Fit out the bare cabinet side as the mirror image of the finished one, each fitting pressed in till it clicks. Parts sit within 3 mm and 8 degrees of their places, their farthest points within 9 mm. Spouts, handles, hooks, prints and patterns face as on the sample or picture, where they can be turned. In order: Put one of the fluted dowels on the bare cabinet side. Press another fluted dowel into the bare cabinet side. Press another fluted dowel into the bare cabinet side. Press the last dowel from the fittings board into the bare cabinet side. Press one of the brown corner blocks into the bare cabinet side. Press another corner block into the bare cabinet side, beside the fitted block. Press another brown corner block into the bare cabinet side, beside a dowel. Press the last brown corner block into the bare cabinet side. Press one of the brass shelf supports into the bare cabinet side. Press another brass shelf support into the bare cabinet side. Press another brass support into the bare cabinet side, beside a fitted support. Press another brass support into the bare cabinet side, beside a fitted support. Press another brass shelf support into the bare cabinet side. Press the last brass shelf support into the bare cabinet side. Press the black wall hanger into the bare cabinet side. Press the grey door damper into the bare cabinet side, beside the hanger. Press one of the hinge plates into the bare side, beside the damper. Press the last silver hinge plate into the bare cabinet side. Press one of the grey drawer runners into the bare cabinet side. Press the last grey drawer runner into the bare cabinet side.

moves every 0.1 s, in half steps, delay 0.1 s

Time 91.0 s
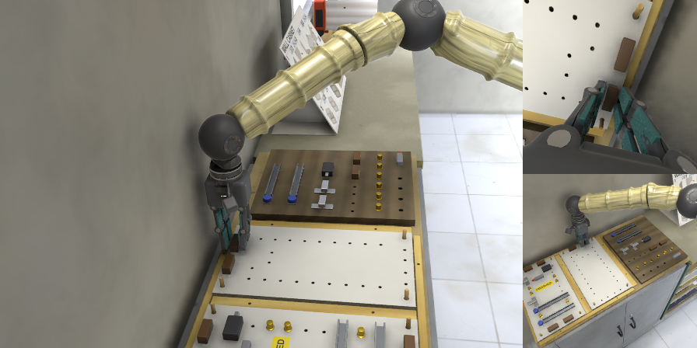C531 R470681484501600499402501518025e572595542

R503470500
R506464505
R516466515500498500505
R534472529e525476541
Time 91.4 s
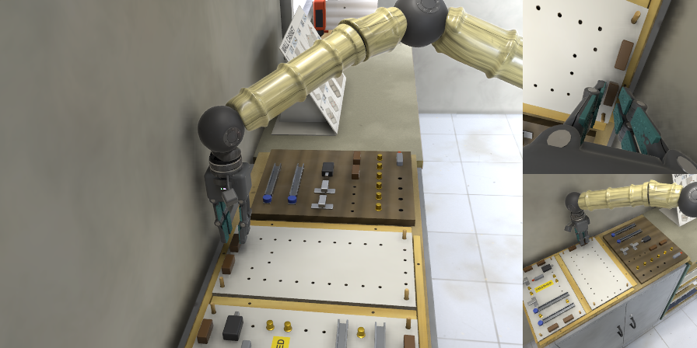C531 R471676484501600499402501518025e573592542

R552482544e538474562
R568490559e550470578
R578496569e557470584
R581498572e563474585
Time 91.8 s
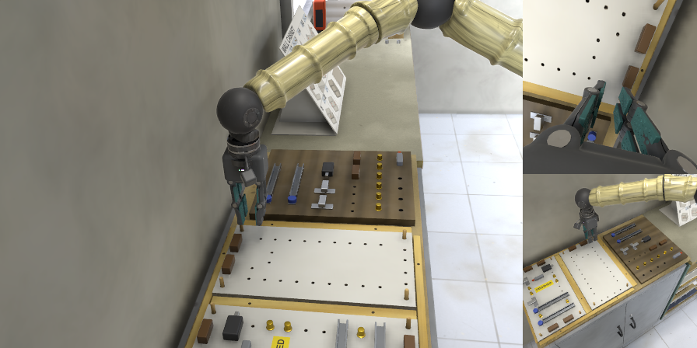C531 R482672493501600499402501518030e581586555

R582500571e563480583
R581500569e565484581
R582500571e568488579
R583500573e571494577
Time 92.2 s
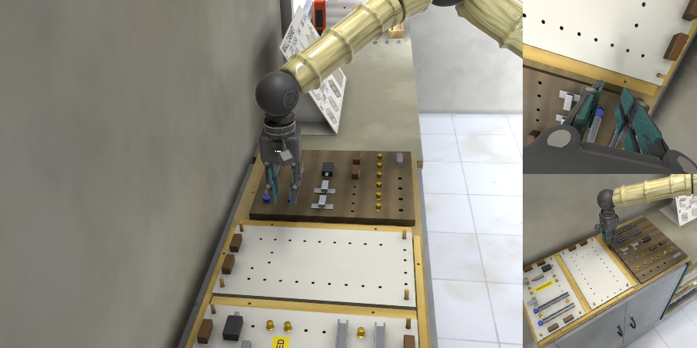C531 R500672509500600499402500518030e596581573

R582500574e573498575
R581500572e575502574
R582502571e578508572
R582502571e579514571
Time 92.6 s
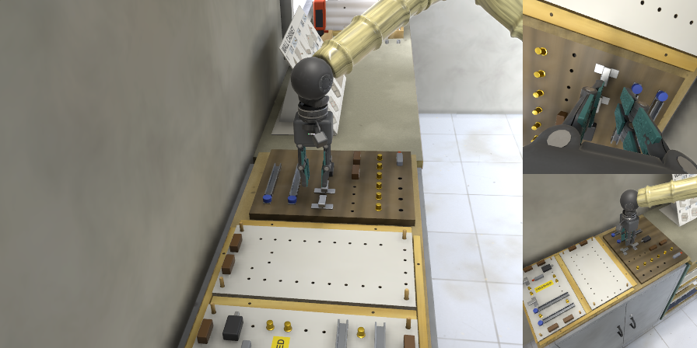C531 R518672525500600499402500518031e613580591

R578504569e579518566
R569506561502500499500e570522558
R556510548e556524546
R539512536e541518532
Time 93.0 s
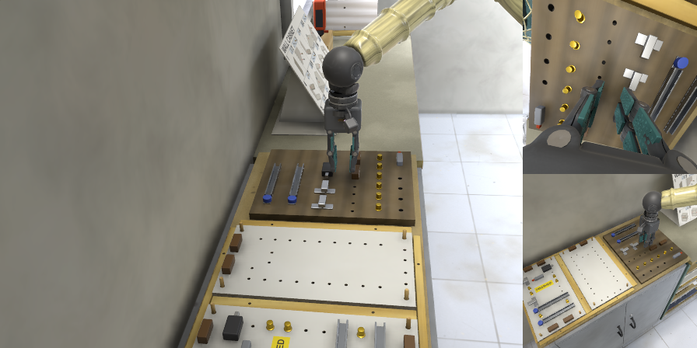C531 R535673539500600499402500517030e630584606

R527514523e523514518
R514512512e509508508
R505508504e500504503
R502504499e497502500
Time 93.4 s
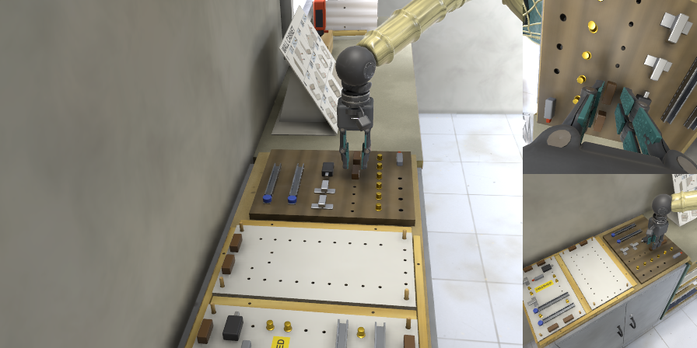C531 R541675545500600499402501517030e637587611

hold
R500500500
hold
R502502499
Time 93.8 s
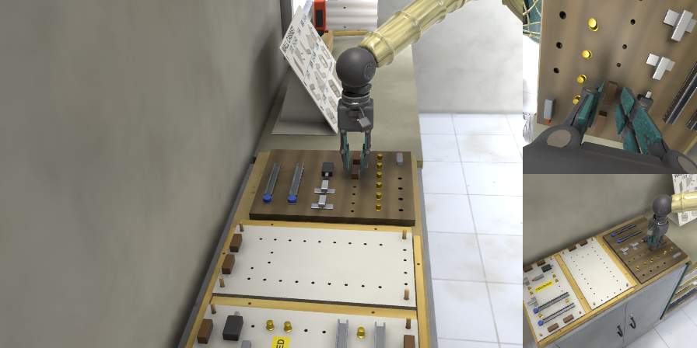C531 R541676545501600499402501517030e637588611

R502512499502502499500
R500520497
R500522497
R502518499
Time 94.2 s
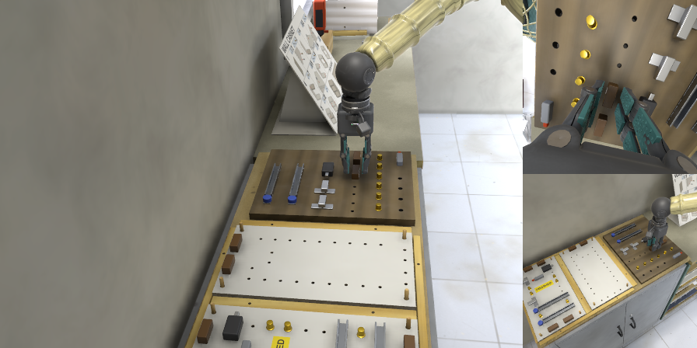C531 R541679545501600500402501518030e636588611

R502514499
R499508498
R499504498
hold
